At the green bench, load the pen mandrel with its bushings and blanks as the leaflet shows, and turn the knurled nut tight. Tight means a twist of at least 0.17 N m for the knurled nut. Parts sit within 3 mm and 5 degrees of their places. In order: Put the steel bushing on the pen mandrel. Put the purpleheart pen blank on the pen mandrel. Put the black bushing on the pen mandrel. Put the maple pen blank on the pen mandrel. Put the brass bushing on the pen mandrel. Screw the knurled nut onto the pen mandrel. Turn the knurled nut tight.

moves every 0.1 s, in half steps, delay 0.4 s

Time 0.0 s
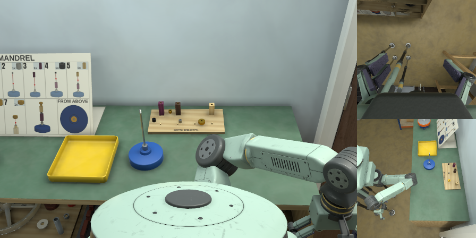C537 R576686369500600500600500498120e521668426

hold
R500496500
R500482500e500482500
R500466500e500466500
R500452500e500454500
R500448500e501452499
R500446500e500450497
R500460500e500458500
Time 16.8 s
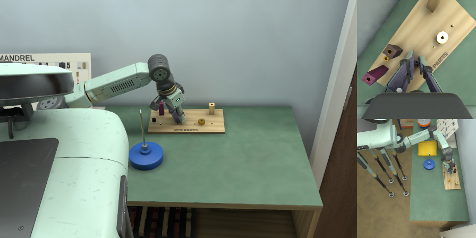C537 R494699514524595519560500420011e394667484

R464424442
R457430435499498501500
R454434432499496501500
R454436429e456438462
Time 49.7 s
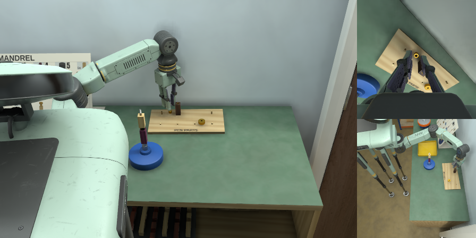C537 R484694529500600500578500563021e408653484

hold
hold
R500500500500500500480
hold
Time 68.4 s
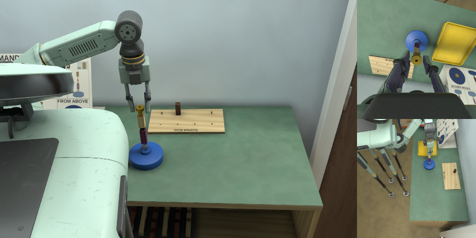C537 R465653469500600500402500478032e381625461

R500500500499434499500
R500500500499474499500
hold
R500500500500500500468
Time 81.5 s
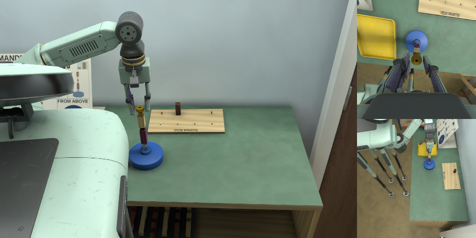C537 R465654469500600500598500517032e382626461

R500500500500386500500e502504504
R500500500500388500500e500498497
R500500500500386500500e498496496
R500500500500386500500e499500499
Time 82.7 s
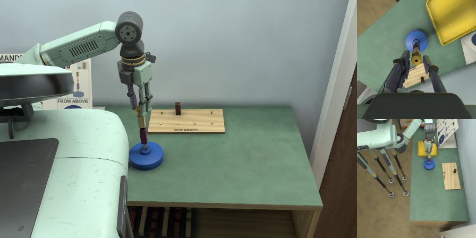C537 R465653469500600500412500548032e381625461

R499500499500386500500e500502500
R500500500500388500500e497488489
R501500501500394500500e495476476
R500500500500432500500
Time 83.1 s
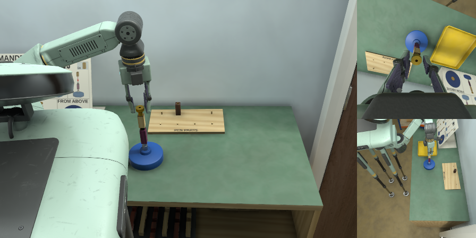C537 R465653469500600500405500467032e381626461

R500500500500474500500
hold
R500500500500500500468
hold
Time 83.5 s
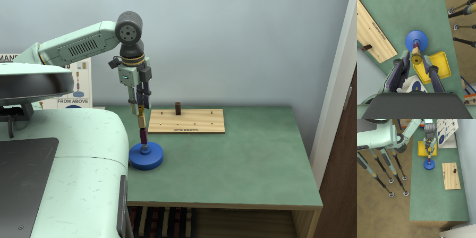C537 R465653469500600500458500409032e381623459

hold
hold
hold
hold
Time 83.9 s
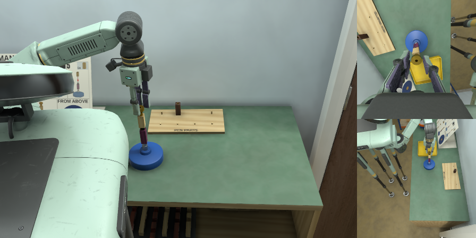C537 R465653469500600500469500405032e380622457

R500500500500508500500
R500500500500546500500e508532532
R500500500500588500500
R500500500500608500500
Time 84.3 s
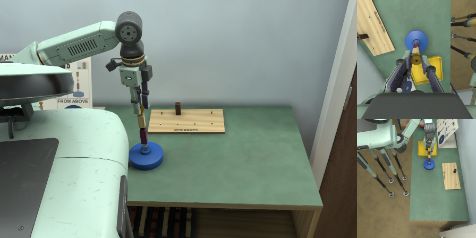C537 R465653469500600500469500405023e380622457

R500500500500614500500
R500500500499614499500e519540535
R500500500497612500500e507514513
R500500500500614500500e501502501
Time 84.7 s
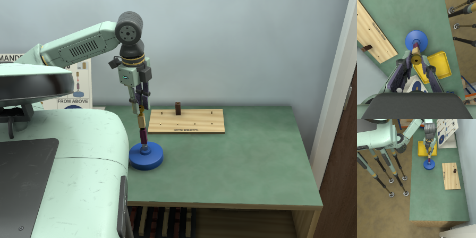C537 R465653469500600500441500420023e382627463

R500500500500614500500e500500500
R500500500500612500500e500500500
R500500500500612500500e500500500
R500500500500612500500e500500500
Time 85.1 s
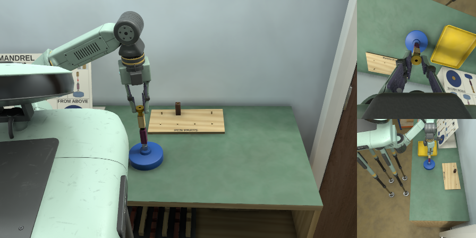C537 R465654469500600500401500489023e386636470

R500500500500612500500e500500500
R500500500500614500500e500498500
R500500500500614500500e500500500
R500500500500614500500e500500500
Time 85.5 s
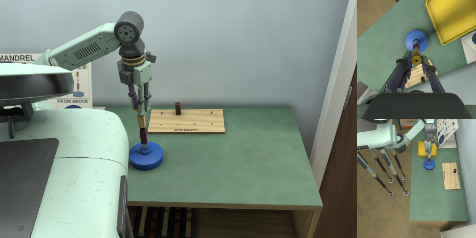C537 R465654469500600500432500573023e386636470

R500500500500612500500e500500500
R500500500500612500500e499498499
R500500500500614500500e500500500
R500500500500614500500e500500500
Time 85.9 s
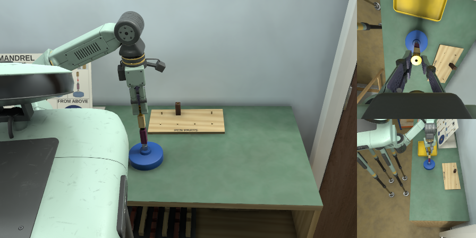C537 R465654469500600500498500600023e386636470

R500500500500614500500e500500500
R500500500500612500500e499500499
R500500500500614500500e500500500
R500500500500612500500e500500500
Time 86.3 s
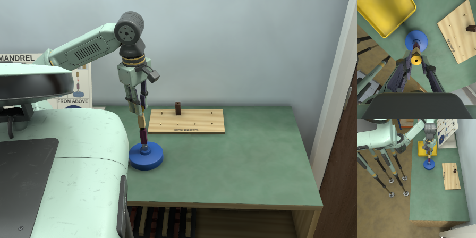C537 R465654469500600500572500570023e386636470

R500500500500614500500e499502501
R500500500500614500500e499500499
R500500500500614500500e499498499
R500500500500614500500e499498499
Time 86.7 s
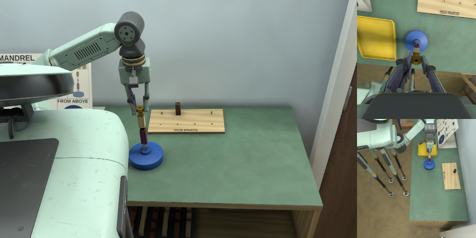C537 R465654469500600500599500484023e386636470

R500500500500606500510e499502501
R500500500500568500509e500502500
R500500500500526500500
hold
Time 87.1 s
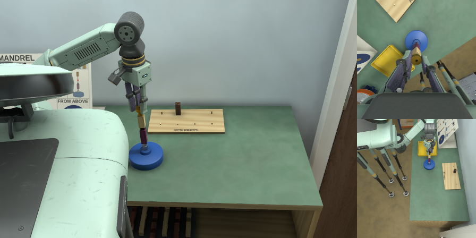C537 R465654469500600500555500416023e386635470

hold
hold
R500500500500454500500
R500500500500408500500e473446453
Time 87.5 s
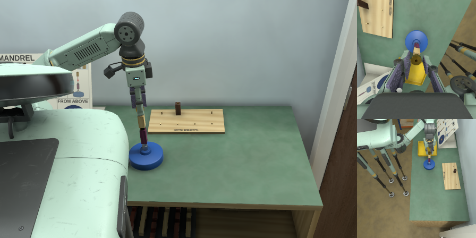C537 R465654469500600500517500401032e386636470

R500498500500386500500
R501500499500388500500e488466469
R501500501500386500500e495490490
R500500503501388499500e497498497
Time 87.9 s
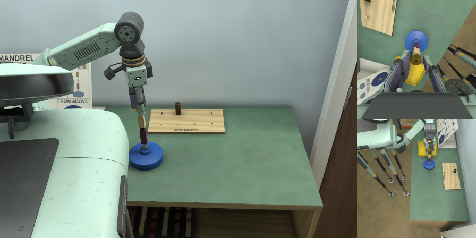C537 R465654469500600500538500408032e385634469

R500500500501388499500e499500499
R500500500500388500500e500504503
R501500501500388500500e503506506
R500500500500388500500e500506506
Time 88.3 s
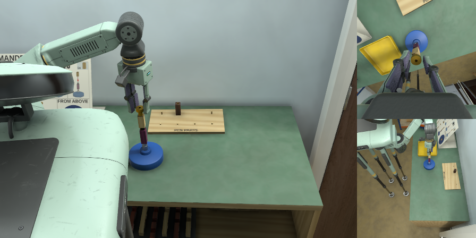C537 R465654469500600500594500466032e382626462

R500500500500386500500e499500499
R500500500500386500500e497498497
R500500500500388500500e499502501
R500500500500388500500e500506506
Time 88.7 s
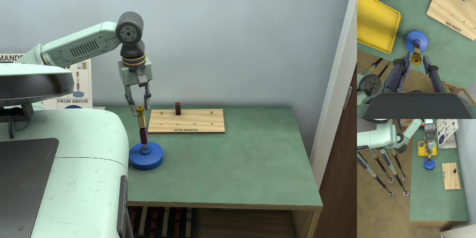C537 R465654469500600500584500554032e382626462

R499500501500388500500e497498497
R500500500500388500500e497496494
R499500499500386500500e499500499
R500500500500386500500e500504503
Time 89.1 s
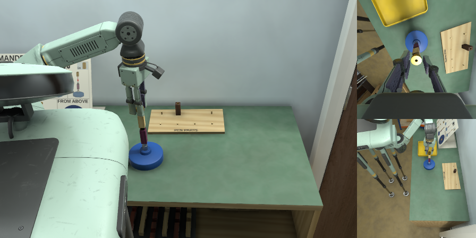C537 R465654469500600500526500597032e382626462

R500500500500388500500e499500499
R500500500500388500500e498496496
R500500500500388500500e500500500
R500500500500388500500e502504504
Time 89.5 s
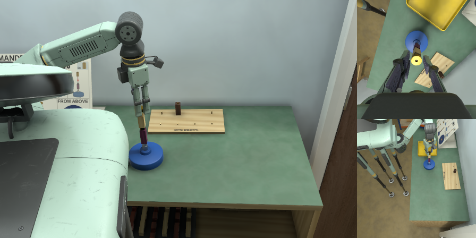C537 R465654469500600500447500585032e381626461

R500500500500386500500e502504504
R499500499500386500500e500496497
R499500499500386500500e500496497
R500500500500386500500e498492493
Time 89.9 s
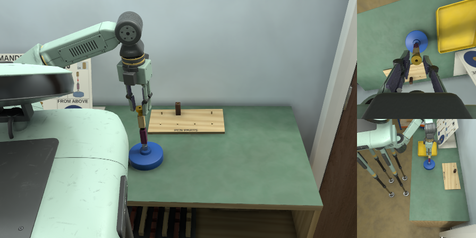C537 R465654469500600500402500519032e381626461

R500500500500388500500e498488487
R500500500500392500500e498478479
R501500499500430500500
hold
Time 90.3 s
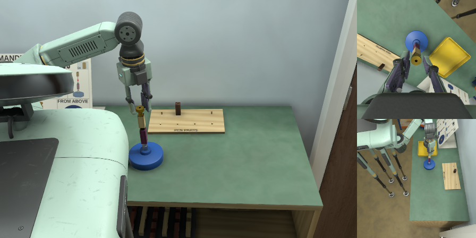C537 R465654469500600500426500433032e381625461

hold
R499500501500500500468
hold
hold
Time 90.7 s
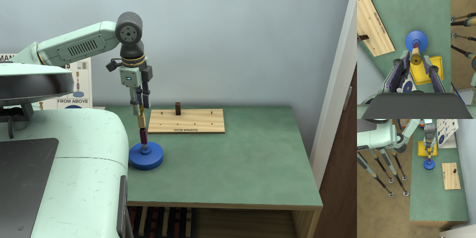C537 R465654469500600500469500405032e380622457

hold
hold
hold
R501500499500508500500
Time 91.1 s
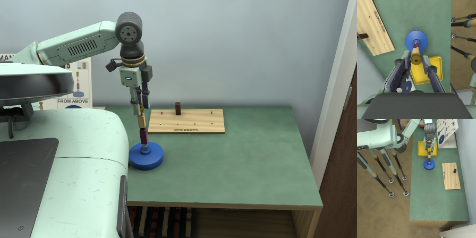C537 R465654469500600500469500405025e380622457

R500500500500546500500e509532534
R500500500500588500500
R500500500499608499500
R500500500497614500500
